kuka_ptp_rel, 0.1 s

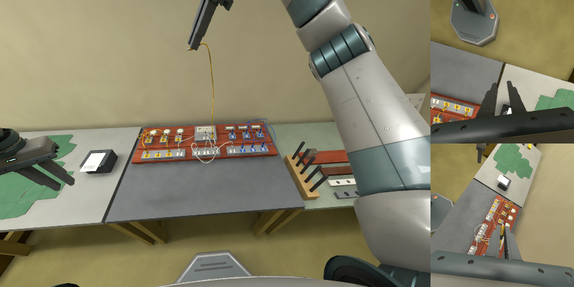R joints 102 14 -53 74 -84 101 -43, 659 21 576, 14 48 -87, 92 26 30, 10. L joints 101 87 -93 130 -84 96 -112, 394 463 261, 0 0 -100, -42 91 0, 26. Torso joints 757. Base. Camera 135 -4 683, 68 -5 -73, -8 -100 0

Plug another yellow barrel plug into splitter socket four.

R: GRIP(0.0)
